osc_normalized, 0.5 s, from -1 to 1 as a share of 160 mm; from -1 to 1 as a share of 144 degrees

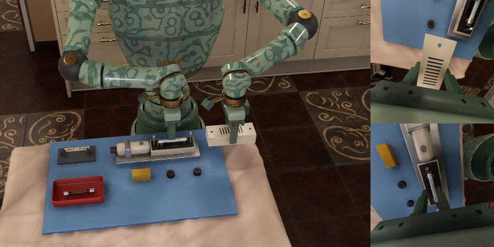R 415 -37 868, 0 -1 -100, -100 1 0, 23. L 496 136 917, -1 -1 -100, -100 2 1, 56. Base. Camera 1635 -178 1949, -75 11 -65, 15 99 0

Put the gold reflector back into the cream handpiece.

[0.386, -0.404, 0.042, 0.000, 0.000, -0.001, 0.13, 0.000, 0.000, 0.000, 0.000, 0.000, 0.000, 0.08, 0.000, 0.000, 0.000]
